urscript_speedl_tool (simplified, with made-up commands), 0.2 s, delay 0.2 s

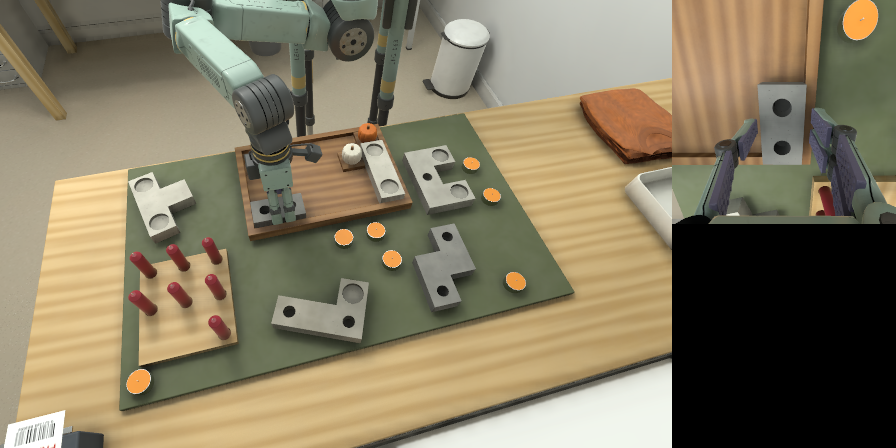R -95 625 438, 0 100 0, 24 0 -97, 61. Base. Camera 701, 2 85 53, 100 -3 0

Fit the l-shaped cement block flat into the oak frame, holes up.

speedl(in_tool([0.034, 0.186, 0.005, 0.00, 0.00, 0.32]), a=5)
rq_move(116)
set_base([0.000, 0.000, 0.00])
